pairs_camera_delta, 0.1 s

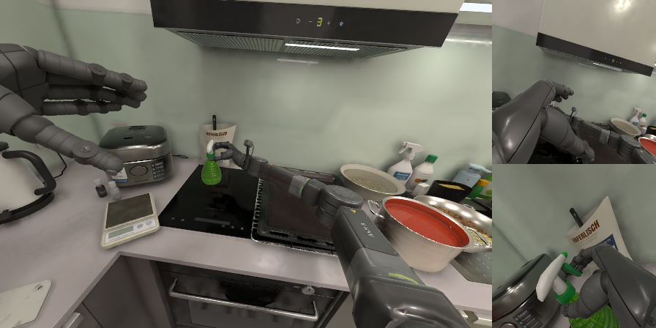R -147 -53 730, -99 8 9, 2 -65 76, 60, tips 10 3 124, 24 78 125, 7 79 125, -10 41 60, -21 40 55. L -136 -50 183, 80 22 56, 13 84 -52, 96, tips 15 12 123, 21 -106 124, 4 -106 125, -13 -107 122, -28 -104 102. Camera 452, 8 -88 -47

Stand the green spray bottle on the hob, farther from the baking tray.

R: position x=-1 y=+6 z=+2 rotation rx=-0.2 ry=+0.1 rz=+0.2 grip=-15 thumb thumb_x=+3 thumb_y=+9 thumb_z=+1 index index_x=+0 index_y=-3 index_z=+0 middle middle_x=+0 middle_y=-4 middle_z=-1 ring ring_x=+0 ring_y=+0 ring_z=+0 little little_x=+0 little_y=+0 little_z=+0 | L: position x=+0 y=+0 z=+0
